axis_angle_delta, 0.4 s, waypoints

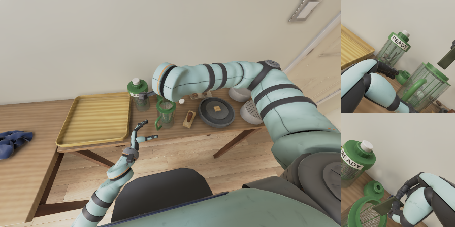R 443 -74 227, 14 -3 -99, 97 -17 15, 0, tips 14 31 90, 16 44 92, 5 37 53. L 366 15 94, 38 -92 -9, -92 -38 0, 79, tips 13 7 104, 17 -85 106, 3 -85 105. Base. Camera 118 -16 564, 55 -13 -82, -21 -98 2

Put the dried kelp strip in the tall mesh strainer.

right position: -0.1 0.2 -1.8; rotation: 0.17 0.45 0.87 0.8; thumb: 0.1 0.6 -0.3; index: 0.0 -0.5 -0.3; middle: 0.0 0.0 0.0
left position: 0.0 -0.1 0.0; gripper: 7.9; thumb: 0.0 -0.1 0.0; index: 0.0 0.1 0.0; middle: 0.0 0.0 0.0
base: 0.0 0.0 0.0
